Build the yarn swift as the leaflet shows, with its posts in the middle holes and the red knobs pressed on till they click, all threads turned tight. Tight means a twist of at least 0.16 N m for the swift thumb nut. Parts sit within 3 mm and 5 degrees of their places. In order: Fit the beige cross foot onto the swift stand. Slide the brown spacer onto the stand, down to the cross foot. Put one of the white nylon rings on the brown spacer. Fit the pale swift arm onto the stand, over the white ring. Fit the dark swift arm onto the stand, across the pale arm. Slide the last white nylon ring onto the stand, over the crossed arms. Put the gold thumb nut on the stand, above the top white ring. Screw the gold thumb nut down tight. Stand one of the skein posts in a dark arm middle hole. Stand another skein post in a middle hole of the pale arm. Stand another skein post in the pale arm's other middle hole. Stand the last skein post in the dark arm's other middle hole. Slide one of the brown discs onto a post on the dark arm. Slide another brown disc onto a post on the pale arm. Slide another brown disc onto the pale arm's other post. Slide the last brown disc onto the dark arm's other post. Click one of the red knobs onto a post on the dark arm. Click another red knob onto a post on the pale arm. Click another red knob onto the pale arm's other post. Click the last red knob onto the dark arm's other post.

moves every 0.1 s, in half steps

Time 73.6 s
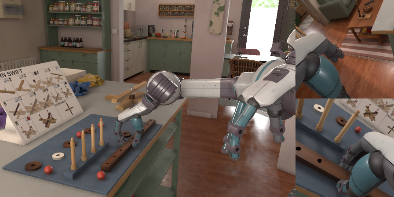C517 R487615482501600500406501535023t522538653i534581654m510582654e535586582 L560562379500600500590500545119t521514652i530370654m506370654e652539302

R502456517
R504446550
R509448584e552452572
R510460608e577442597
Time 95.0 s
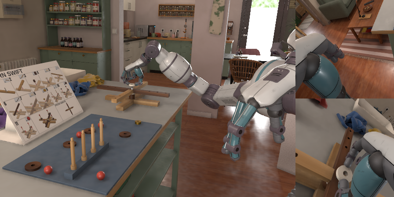C517 R480595635500600508408497540017t526532634i529584636m509556578e599606619 L560562379500600500590500545119t521514652i530370654m506370654e652538302

R498506499
R500510500
R500512500
R500512500
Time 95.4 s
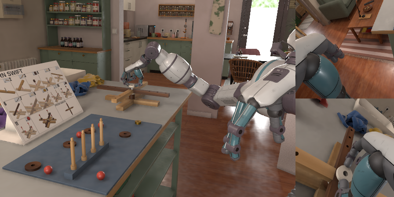C517 R480597635500600508408497540017t526532634i529584636m509556578e599607619 L560562379500600500590500545119t521514652i530370654m506370654e652538302

R500512500
R502512501
R500512500
R500512500
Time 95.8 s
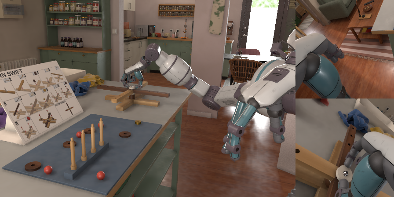C517 R480600635500600507408497540017t526532634i529584636m509556578e600608619 L560562379500600500590500545119t521514652i530370654m506370654e652538302

R500510500
R500506500
hold
hold
Rt501515494i500483492
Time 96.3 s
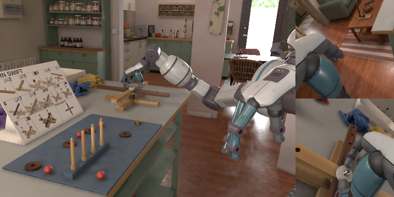C517 R480601635500600508408497540017t526532634i529584636m509556578e600609619 L560562379500600500590500545119t521514652i530370654m506370654e652538302

R500498500t500505498i499495498
Rt500499500i501500500
Ri501501500
Rt500499500i501501500
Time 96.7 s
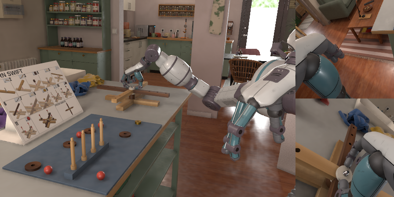C517 R480601635500600508408497540019t526531634i529585636m509556578e600609619 L560562379500600500590500545119t521514652i530370654m506370654e652538302

R501498498t500498500i500501500
R502478483t500496501i500504500
R505460462t499494500i498507499m500499505
R511460426500490500500t499497500i497505499m500500507e492486502
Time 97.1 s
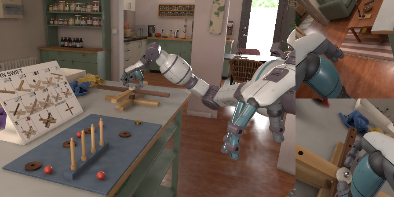C517 R480597631500600508408497540025t526527634i528589636m509555580e599608619 L560562379500600500590500545119t521514652i530370654m506370654e652538302

R516478399498478499500t499499499i497502499m500500507e502498501
R517496386498468499500i498499499m500500507
R518506384496464500500m500499506
R518510384494462499500t499500500m500499506
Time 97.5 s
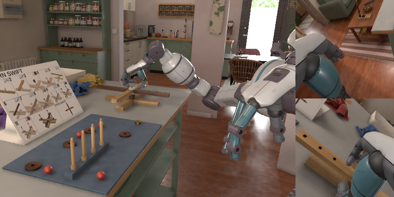C517 R484594609498600507402497522026t525526633i525591635m509555589e600609619 L560562379500600500590500545119t521514652i530370654m506370654e653538302

R518510384494460499500
R516508383495460497500
R518510384495462497500e494498499
R516508395495470497500
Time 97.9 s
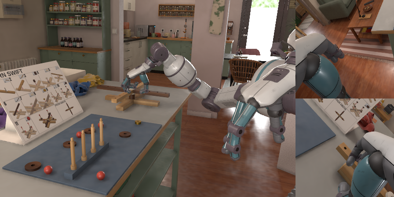C517 R487596586498600505400498495026t524526633i525590635m508554593e599610618 L560562379500600500590500545119t521514652i530370654m506370654e652538302

R514508412496480498500
R506504447
R503504479496496500500
hold
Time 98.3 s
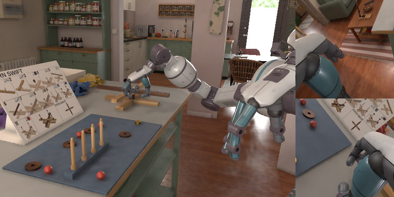C517 R489597573498600503401498486026t524526633i525590635m508554593e598610618 L560562379500600500590500545119t521514652i530370654m506370654e652538302

hold
R500500500500500500500
hold
Rt500500501i499501503m500500501
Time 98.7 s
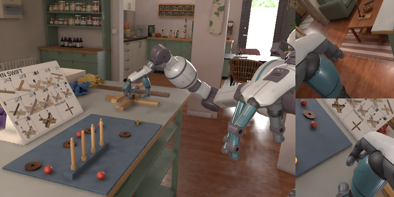C517 R489597573498600502401498486026t524526633i525590635m508554593e598610618 L560562379500600500590500545119t521514652i530370654m506370654e652538302

Rt501494509i500509512m499501514
Rt501480518i502524519m498513538
Rt501469517i504533514m499547555
Rt498469508i506527505m501571544
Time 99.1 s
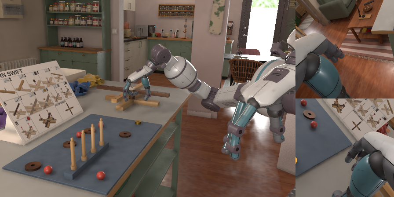C517 R489598574498600502401498486066t525506651i526616654m507569634e598610618 L560562379500600500590500545119t521514652i530370654m506370654e652538302

Rt497481501i507513499m502552520
Rm502529502
Rt498497499i503501500m501513499
hold
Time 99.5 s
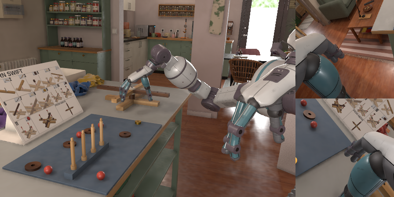C517 R489598574498600502401498486119t522488652i533630653m509626654e598610618 L560562379500600500590500545119t521514652i530370654m506370654e652538302

hold
R504502472t500506501i500496501m500498500
R508504440500496500500t500510501i500493501m500493500
R512506411498484499500t500512501i500491500m500490500
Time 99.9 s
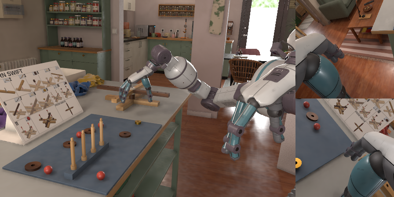C517 R490598568498600502401498485113t522493653i533626655m509627654e597609618 L560562379500600500590500545119t521514652i530370654m506370654e652538302

R514510398496472498500t500511501i500490500m500490501
R515518397496466498500t500511500i500490500m500490500
R513526405497466496500t500511500i500490500m500489500
R510536428496472498500t500511500i500490500m500489500e495490502
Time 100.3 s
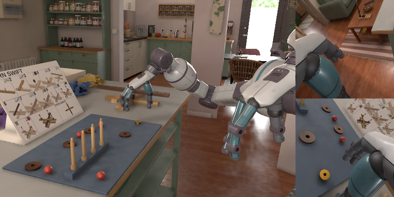C517 R493601548499600501407500465085t522507653i533612655m509614654e593606618 L560562379500600500590500545119t521514652i530370654m506370654e652538302

R506542455496482498500t500511500i500490500m500489500
R503530481t500511500i500489500m500489500
R501512494t500510500i500489500m500489500
Rt500509500i500489500m500489500
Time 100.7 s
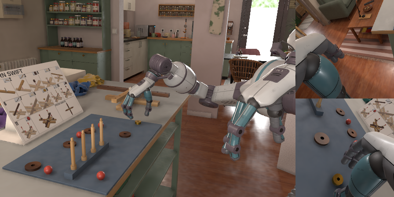C517 R493607542500600500410500457058t522520653i533599655m509599654e594606618 L560562379500600500590500545119t521514652i530370654m506370654e652538302

Rt500508500i500489500m500489500
Rt500508500i500490500m500490500
Rt500504499i500497499m500497499
Rt500498500i500499500m500499500
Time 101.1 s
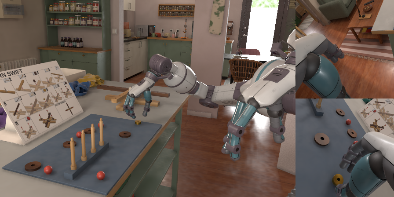C517 R493607542500600500410500457038t522529653i533587654m509588654e594606618 L560562379500600500590500545119t521514652i530370654m506370654e652538302

Rt500499500i500498500m500498500
Rt500502500i500499500m500499500
Rt501518497i499493499m500492498
Rt500501500i500499500m500499500
Rt500502500i500498500m500498500
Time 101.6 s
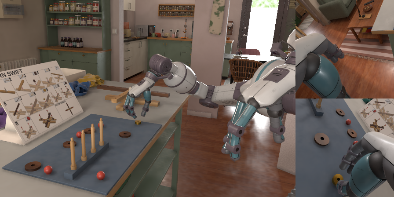C517 R493607542500600500410500457025t522538652i533583654m509583653e594606618 L560562379500600500590500545119t521514652i530370654m506370654e652538302

R500504500t499493502i501503501m500503502
R501520498m500501501
R501536498t500499500i500499500m500499500
R501540498t500505500i500495500m500495500
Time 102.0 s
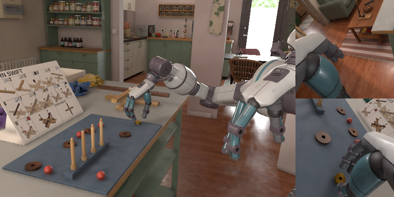C517 R493610542500600500410500457033t521531653i534585655m509585655e595608618 L560562379500600500590500545119t521514652i530370654m506370654e652538302

R500534500499498502500t500506500m500495500
R500518500i500495500m500495500
R500508500500500500500t500505500i500495500m501500500
Rt500502500i500499500m500501500
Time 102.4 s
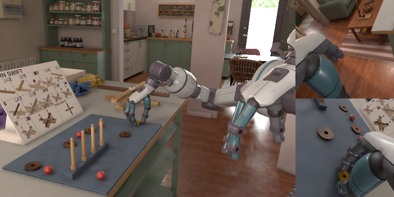C517 R493615542499600500410499457022t521536654i534579655m509580655e597610617 L560562379500600500590500545119t521514652i530370654m506370654e652538302

Rt501513496i499494498m500493497
Rt503526491i498488496m499487495
R500500500t503526491i498487496m499487495
R499496502t503526491i498486496m499487495
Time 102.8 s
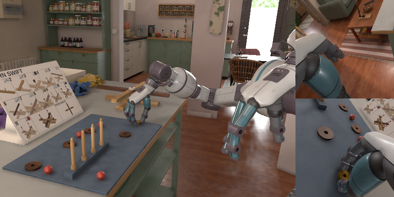C517 R493615542500600500410500457018t521540653i534578655m509578654e597610617 L560562379500600500590500545119t521514652i530370654m506370654e652538302

R500480509i498486495
R497460521t503526490i498486495m500487495
R493448551500496500500t503527490i497486495
R488448580500494500500t503528490
